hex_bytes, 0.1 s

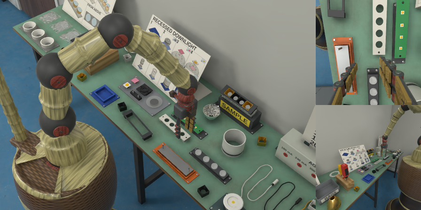R 100 1377 1094, -1 100 -1, 75 2 66, 53. Base. Camera 2287, -1 74 67, 100 1 0

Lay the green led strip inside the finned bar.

8BE8F5819800800800985800800800
